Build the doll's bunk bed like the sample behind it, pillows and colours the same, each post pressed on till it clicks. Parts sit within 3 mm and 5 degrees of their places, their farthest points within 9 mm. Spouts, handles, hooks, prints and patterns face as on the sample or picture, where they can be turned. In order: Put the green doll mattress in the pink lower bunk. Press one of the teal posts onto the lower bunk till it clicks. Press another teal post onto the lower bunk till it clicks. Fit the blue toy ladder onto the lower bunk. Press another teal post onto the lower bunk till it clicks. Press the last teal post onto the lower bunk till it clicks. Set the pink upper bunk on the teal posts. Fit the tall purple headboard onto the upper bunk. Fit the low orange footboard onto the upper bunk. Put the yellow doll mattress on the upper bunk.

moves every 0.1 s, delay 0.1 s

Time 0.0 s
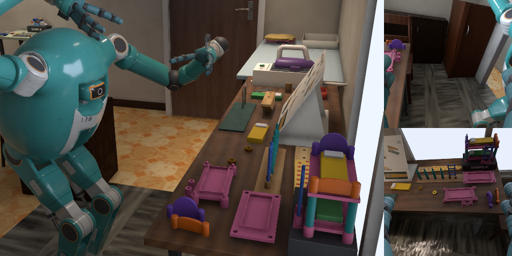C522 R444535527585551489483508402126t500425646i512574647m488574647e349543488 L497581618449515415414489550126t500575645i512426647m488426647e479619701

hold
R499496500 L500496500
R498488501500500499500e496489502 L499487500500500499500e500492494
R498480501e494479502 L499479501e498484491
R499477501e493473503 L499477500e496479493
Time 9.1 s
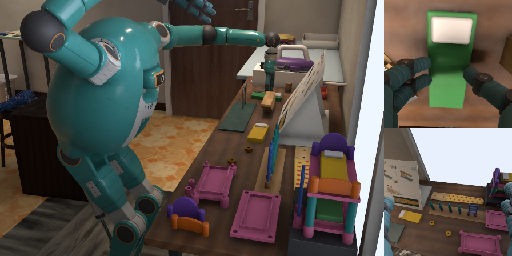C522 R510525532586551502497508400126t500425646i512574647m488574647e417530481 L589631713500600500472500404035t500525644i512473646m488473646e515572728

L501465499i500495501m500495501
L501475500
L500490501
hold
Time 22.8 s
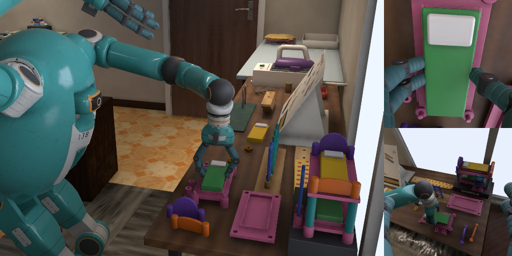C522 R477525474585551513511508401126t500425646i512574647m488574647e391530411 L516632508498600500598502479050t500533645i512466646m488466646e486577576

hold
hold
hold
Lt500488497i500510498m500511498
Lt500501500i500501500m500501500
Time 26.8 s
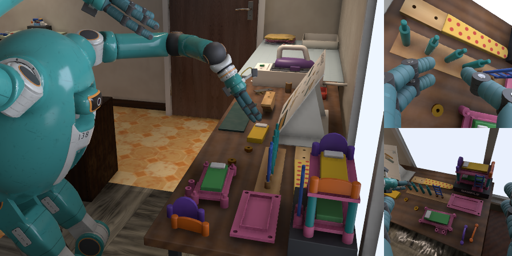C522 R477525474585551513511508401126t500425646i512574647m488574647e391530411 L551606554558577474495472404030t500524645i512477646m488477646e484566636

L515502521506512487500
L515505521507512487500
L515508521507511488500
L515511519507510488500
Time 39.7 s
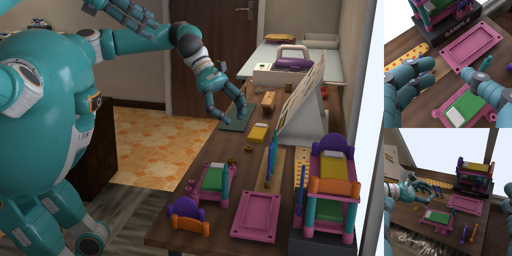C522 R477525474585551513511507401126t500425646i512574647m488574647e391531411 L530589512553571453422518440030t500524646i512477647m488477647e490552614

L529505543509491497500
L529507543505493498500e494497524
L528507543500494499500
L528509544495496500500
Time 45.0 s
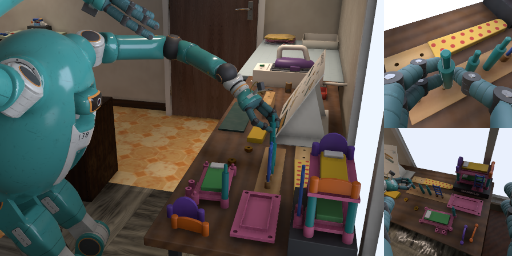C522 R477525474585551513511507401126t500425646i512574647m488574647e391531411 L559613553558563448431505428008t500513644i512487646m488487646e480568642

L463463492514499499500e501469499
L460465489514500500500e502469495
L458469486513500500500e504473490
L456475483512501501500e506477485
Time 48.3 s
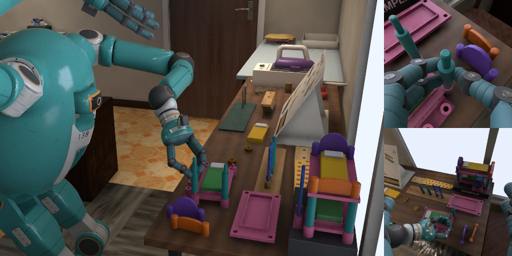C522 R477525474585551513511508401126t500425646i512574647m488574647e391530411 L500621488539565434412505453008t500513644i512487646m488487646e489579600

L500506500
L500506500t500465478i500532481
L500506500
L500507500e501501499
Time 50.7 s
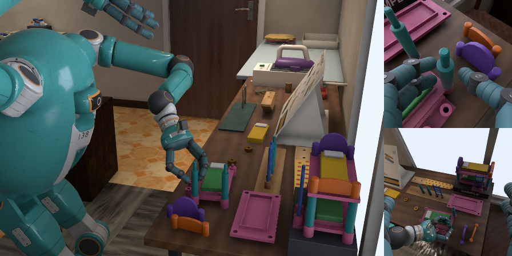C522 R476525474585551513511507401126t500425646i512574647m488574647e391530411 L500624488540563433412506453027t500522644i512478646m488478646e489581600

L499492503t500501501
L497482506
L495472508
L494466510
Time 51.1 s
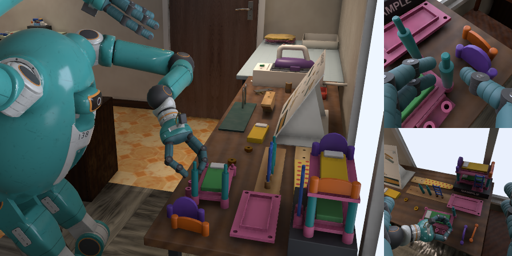C522 R477525474585551513511508401126t500425646i512574647m488574647e391530411 L499616490540563433412506453028t500523645i512478646m488478646e490577602

L494464511
L496467511500499500500t500505500i500495500m500495500e503476509
L502476512500497498500t500513500i500487500m500487500e502482508
L508486513500494496500t500518500i500482500m500482500e500490505
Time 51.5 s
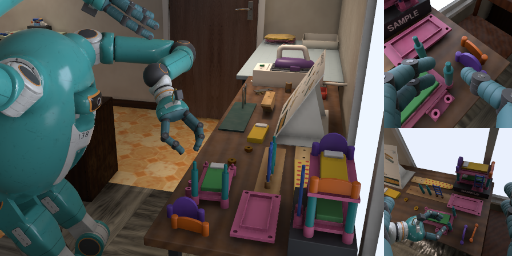C522 R477525474585551513511508401126t500425646i512574647m488574647e391531411 L498603495542562434413507452038t500528645i512473646m488473646e491567606

L516495516500490494500
L521500518500486493500
L523505518498485493500
L524508515495485493500
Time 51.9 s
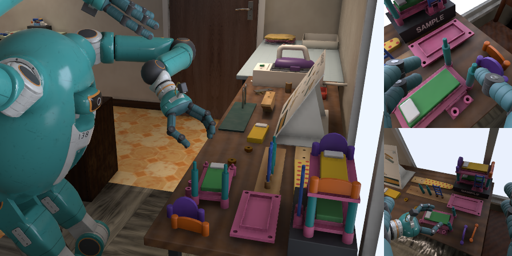C522 R477525474585551513511508401126t500425646i512574647m488574647e391530411 L506602502559557442424514437064t500542645i512460646m488460646e491569608

L523512511493485494500
L519513505492485496500e498519495
L513511501492489497500e502495491
L509507499493493498500e505469491
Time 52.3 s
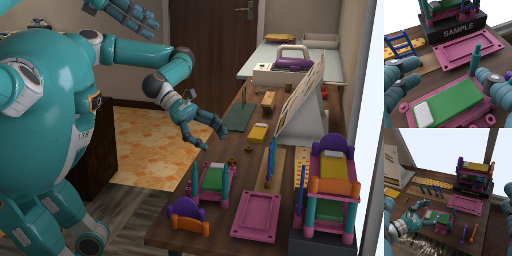C522 R477525474585551513511507401126t500425646i512574647m488574647e391530411 L514606506572548449438511422065t500542645i512460646m488460646e490575608

L504507496494496499500e504445479
L504508496495497499500e498424464
L508509501495495499500e488415451
L513507506496494499500e474417437
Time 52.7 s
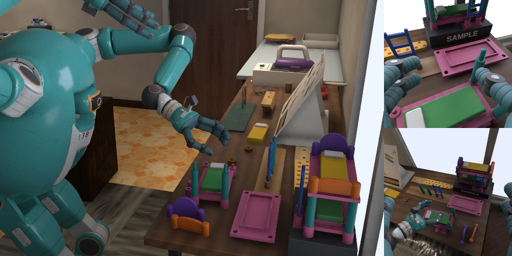C522 R477525474585551513511507401126t500425646i512574647m488574647e391530411 L517609504577540450444505417065t500542645i512460646m488460646e489545593

L514506508497494498500e463432430
L516503509497494497500e459453433
L515503508497495497500e470479452
L516502506496494496500e487500474
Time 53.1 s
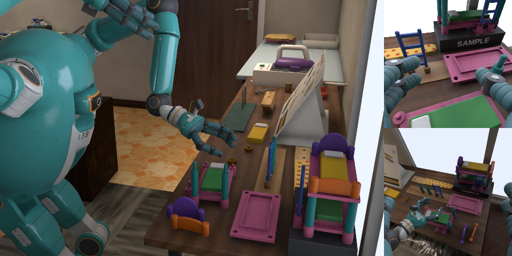C522 R476525474585551513511507401126t500425646i512574647m488574647e391530411 L523610507582533453450503414065t500542645i512460646m488460646e475524567

L519512509496491494500e507525491
L524518511496489491500e516538497
L525521511496488489500
L521523510495488490500
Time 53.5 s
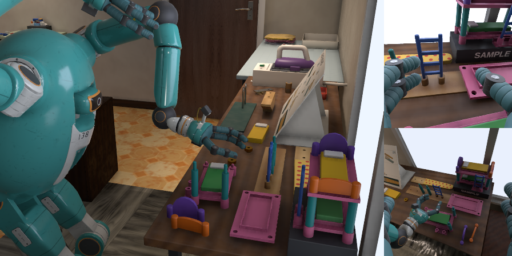C522 R477526474585551513511508401126t500425646i512574647m488574647e391531411 L533617511591520465463502407065t500542645i512460646m488460646e479538564

L515517506495491492500
L509513504497494494500
L505506502
hold
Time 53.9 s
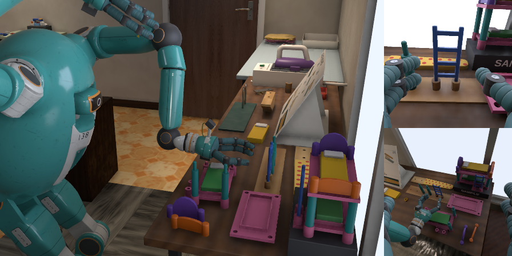C522 R477525474585551513511507401126t500425646i512574647m488574647e391530411 L538622514596510473473500404065t500542645i512460646m488460646e480549561

hold
hold
L509501497
L518501494499499501500
L524502493
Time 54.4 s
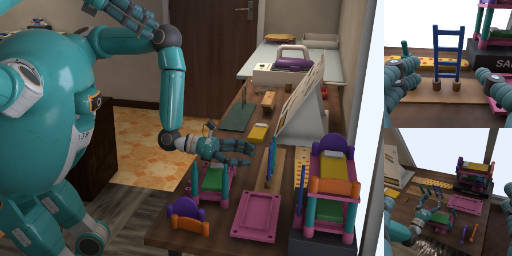C522 R476525474585551513511507401126t500425646i512574647m488574647e391530411 L541622513596510473473500404065t500542645i512460646m488460646e480550562

L526503493
L522503494
L515502495
L508500497
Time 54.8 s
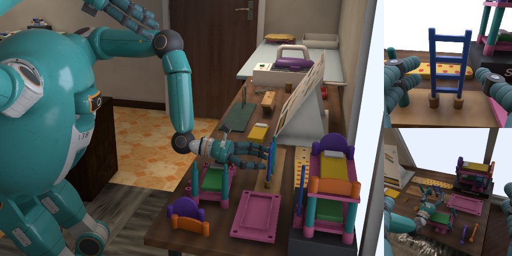C522 R477525474585551513511508401126t500425646i512574647m488574647e391530411 L551623510596511474474499403065t500542645i512460646m488460646e481554563

hold
hold
Lt500496500i500504500m500504500
Lt500488500i500512500m500512500
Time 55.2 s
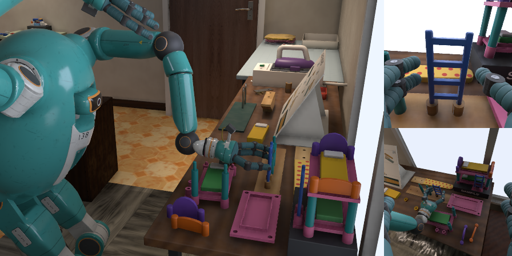C522 R477525474585551513511507401126t500425646i512574647m488574647e391530411 L552623510596511474474499404064t500541645i512460646m488460646e481555563

Lt500496500i500503500m500503500
Lt500498500i500502500m500502500
Lt500498500i500501500m500501500
Lt500495500i500504500m500504500
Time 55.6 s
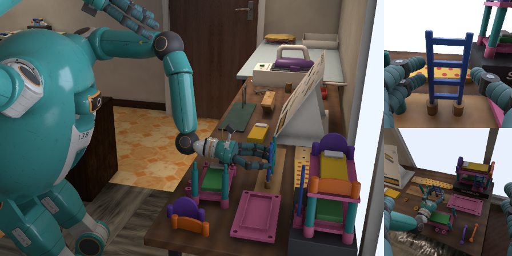C522 R477525474585551513511507401126t500425646i512574647m488574647e391530411 L552623510596511474474499404052t500535646i512466646m488466646e481555563

Lt500497500i500503500m500503500
Li500501500m500501500
Lt500496499i500503500m500503500
Lt500493498i500505499m500505499
hold
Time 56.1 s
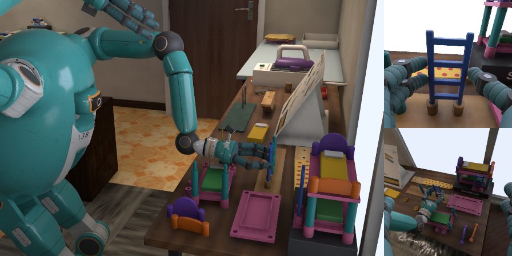C522 R477525474585551513511508401126t500425646i512574647m488574647e391530411 L552623510596511474474499404045t500531645i512469646m488469646e481554563

Lt500494499i500505499m500505499
hold
hold
L500493500
L500486500e497484499
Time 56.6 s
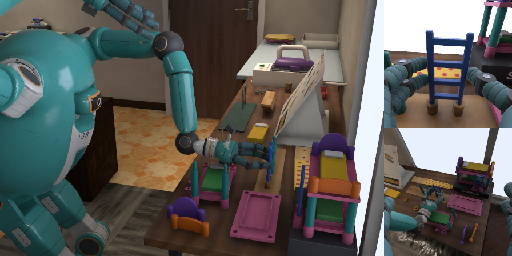C522 R477525474585551513511508401126t500425646i512574647m488574647e391530411 L552622510596511474474499404044t500530645i512469646m488469646e481554563

L500480500
L500481500
L500488501
L500496500
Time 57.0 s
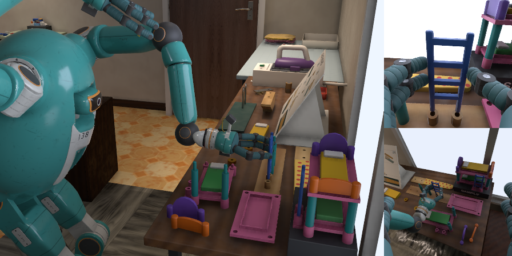C522 R477525474585551513511507401126t500425646i512574647m488574647e391530411 L552615510596511474474499404044t500530645i512469646m488469646e480547563

hold
hold
L493492499
L485485499500499500500
L473479497
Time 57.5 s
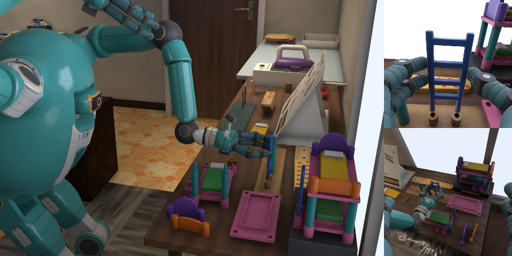C522 R477525474585551513511508401126t500425646i512574647m488574647e391530411 L550613509596511474474499404044t500530645i512469646m488469646e480543563

L462479496500499500500
L452483495500498500500e486477488
L448491494e485485483
L446496494501498500500e485492481
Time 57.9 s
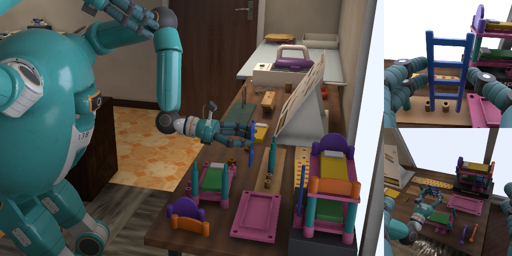C522 R477525474585551513511507401126t500425646i512574647m488574647e391530411 L535606508596511475475499403044t500530645i512469646m488469646e476535561

Re501499500 L446499494e485497480
L446501494500498500500e484502479
L446503494
L448506494500498500500e483511476
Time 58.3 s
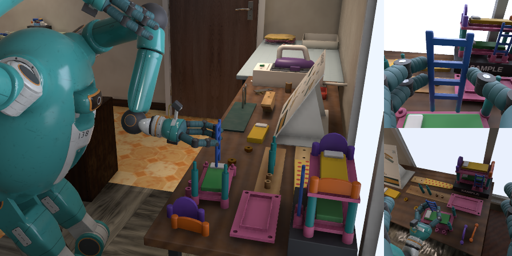C522 R477526474585551513511508401126t500425646i512574647m488574647e391531411 L509605505597512478478500402044t500530645i512469646m488469646e468534550

L452511494e473510469
L461518495500499500500e475514470
L473519497
L491516497500499500500
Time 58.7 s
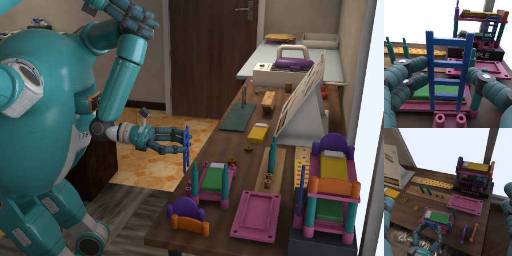C522 R476525474585551513511508401126t500425646i512574647m488574647e391530411 L490611503597512479479500402044t500530645i512469646m488469646e459540539

L506512496
L515508496
L518504496
L512501497
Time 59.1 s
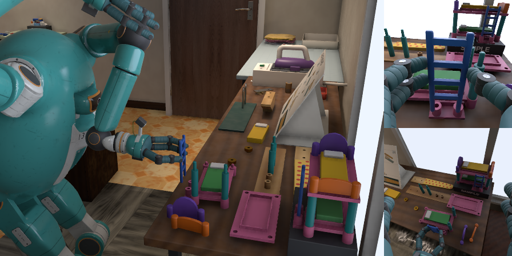C522 R477525474585551513511507401126t500425646i512574647m488574647e391530411 L492615502597512480480500402044t500530645i512469646m488469646e459543539

hold
hold
hold
L500501500
L501503499
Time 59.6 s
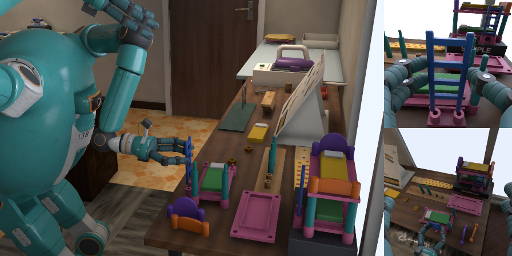C522 R477525474585551513511507401126t500425646i512574647m488574647e391530411 L495615501597512480480500402044t500530645i512469646m488469646e460543540

L502505498
L502506498
L501505498
L500504499
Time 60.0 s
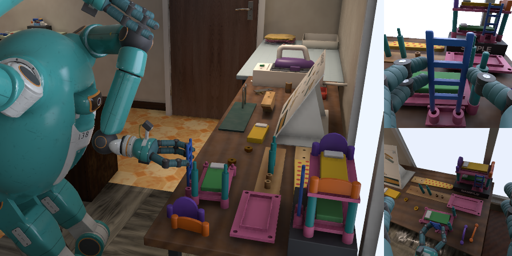C522 R477525474585551513511508401126t500425646i512574647m488574647e391530411 L495618501597512480480500402044t500530645i512469646m488469646e460545539

L500503500
L500502500
L500502500
L500503500
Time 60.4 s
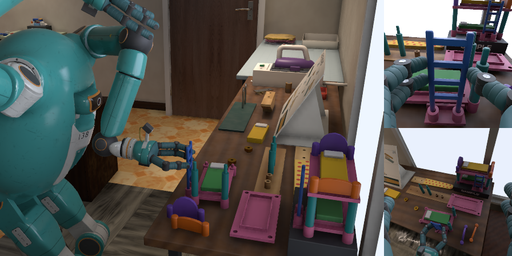C522 R477525474585551513511508401126t500425646i512574647m488574647e391530411 L495619500597512480480500402044t500530645i512469646m488469646e460546539

L500504500
L500505500
L500506500
L500506500
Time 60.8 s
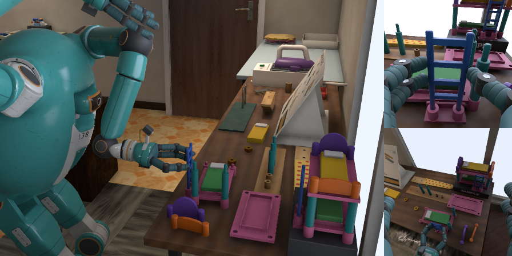C522 R477525474585551513511508401126t500425646i512574647m488574647e391530411 L496621500597512480480500402044t500530645i512469646m488469646e460548538

L500506500
L500505500
L500505500
hold
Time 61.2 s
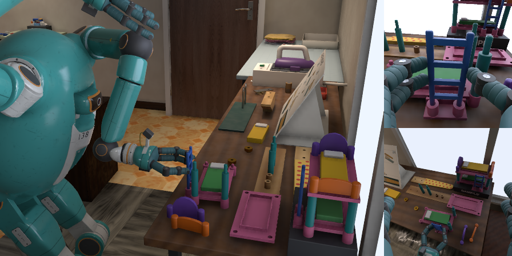C522 R477525474585551513511508401126t500425646i512574647m488574647e391530411 L496623500597512480480500402044t500530645i512469646m488469646e460550538

hold
Lt500495499
Lt500498500i500502500m500502500
Lt500501500i500499500m500499500
Lt500502500i500498500m500498500
Lt500503500i500497500m500497500
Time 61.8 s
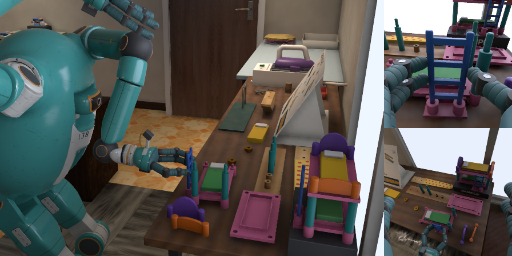C522 R477525474585551513511507401126t500425646i512574647m488574647e391530411 L496623500597512480480500402047t500532645i512468646m488468646e460551538

Lt500504500i500496500m500496500
Lt500505500m500496500
Li500497500
hold
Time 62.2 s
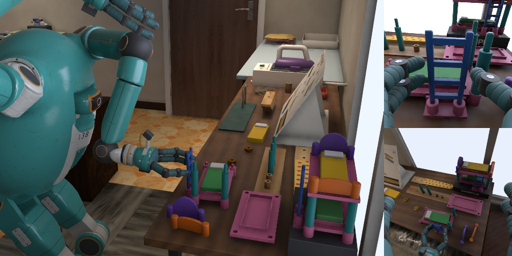C522 R477525474585551513511508401126t500425646i512574647m488574647e391530411 L496624500597512480480500402055t500537645i512464646m488464646e460551538

hold
L499500500t500501500
L492499501500500503500
L483497503500500505500
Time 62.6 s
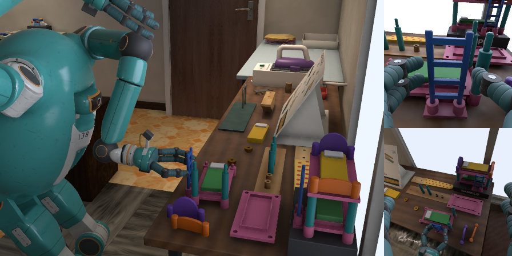C522 R477525474585551513511508401126t500425646i512574647m488574647e391530411 L494624501597513480480500402057t500538645i512463646m488464646e460550538

L477494505501500507500
L474493506502500510500t500498500i500502500m500502500
L482490505502501512500t500489500i500511500m500511500
L493486504501502514500t500488500i500512500m500512500
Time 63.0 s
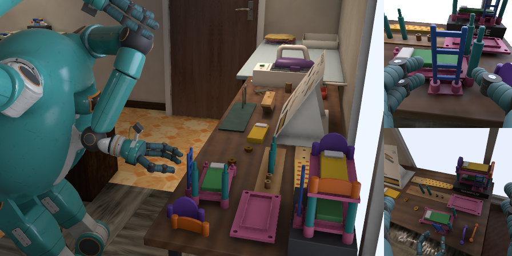C522 R476525474585551513511508401126t500425646i512574647m488574647e391531411 L485621503594527480479499402051t500535645i512466646m488467646e462543541

L501482503501504516500t500495500i500503500m500503500
L504480503501505517500t500496499i500503499m500503499
L505478503500505517500t500496500i500504500m500504500
L506478503500505518500t500497500i500503500m500503500e515465545
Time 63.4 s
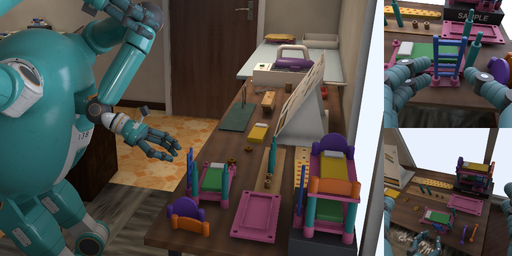C522 R477525474585551514511508401126t500425646i512574647m488574647e391531411 L485613504583549474474494404035t500526645i512474646m488474646e470529556

L507478503501505518500t500495499i500504500m500504500e512470546
L506478503501505518500t500501500i500499500m500499500e511474548
L507478503501505517500t500498500i500502500m500502500
L508477504501505517500t500501501i500501501m500501501
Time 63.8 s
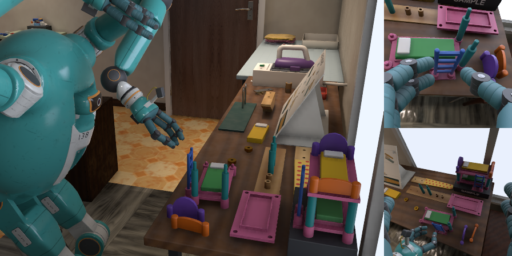C522 R476525474585551513511508401126t500425646i512574647m488574647e391531411 L487604505565569470469488406031t500524645i512476646m488476646e474517575

L509475504501506518500t500499500i500501500m500501500
L511472505501506517500t500501500
L514467507502506516500
L518462508503507514500
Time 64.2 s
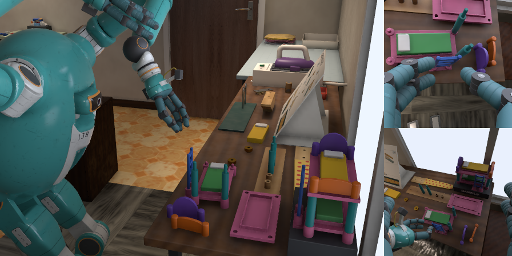C522 R477525474585551514511508401126t500425646i512574647m488574647e391531411 L491592507543584467465482408030t500524645i512477646m488477646e476512594

L524460512503507509500
L529462517504506502500
L536469521505505497500
L541478523506505495500e499500516
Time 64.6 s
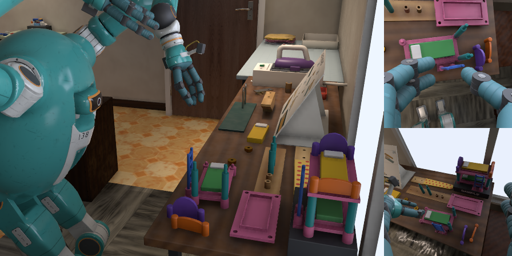C522 R477525474585551513511508401126t500425646i512574647m488574647e391531411 L504576514535588468458484411030t500525645i512477646m488477646e475512606

L544487525506505495500
L546491526506504494500
L547494527507504494500
L546494526507504494500
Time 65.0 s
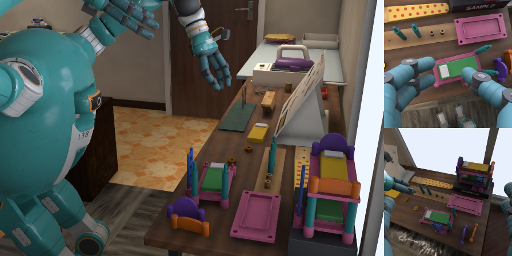C522 R477525474585551513511508401126t500425646i512574647m488574647e391530411 L523571525540588473451496413030t500525645i512477646m488477646e477514611

L545500525506504495500
L543506524505504495500
L539518523504505495500e507514506
L534528520502505493500e506515510
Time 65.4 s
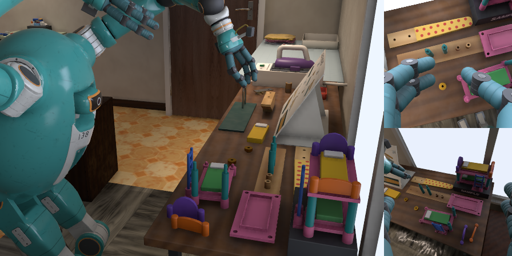C522 R477525474585551513511508401126t500425646i512574647m488574647e391530411 L542574536544587477445506416030t500525645i512477646m488477646e480520614

L528539517498505490500e506519517
L521545514494506489500
L515547511490507489500
L512545509487507489500
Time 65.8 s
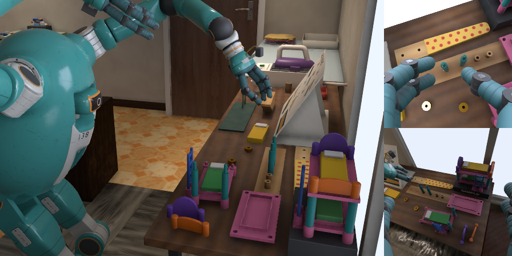C522 R477525474585551513511508401126t500425646i512574647m488574647e391531411 L552591542555577467440508421030t500525645i512477646m488477646e482530623

L509543508486507490500
L508540506487508492500
L506532505489507494500
L504523504492504496500
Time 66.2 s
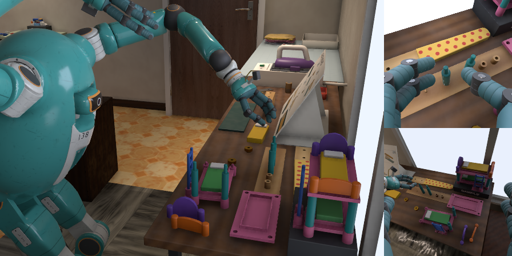C522 R477525474585551513511508401126t500425646i512574647m488574647e391531411 L556608544558562448432502427030t500525645i512477646m488477646e484545632

L502512502495502498500
hold
hold
hold
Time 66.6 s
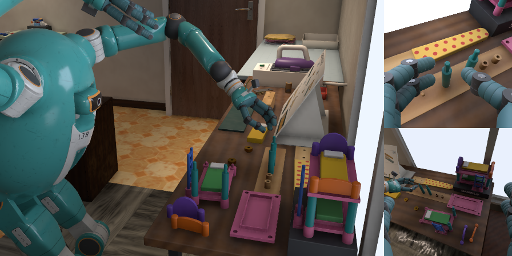C522 R477525474585551513511508401126t500425646i512574647m488574647e391530411 L557611545558559444431500428030t500525645i512477646m488477646e484550634

L503508498
L505516496
L506524494
L507526494e506516489
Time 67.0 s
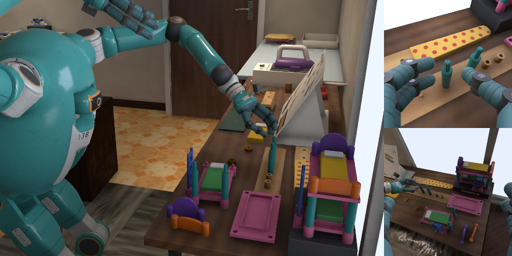C522 R477525474585551513511508401126t500425646i512574647m488574647e391530411 L559617543558559444431500428030t500525645i512477646m488477646e485554632

L506525494e505514489
L505519495e504514491
L504516497500500501500e503512493
L503512497
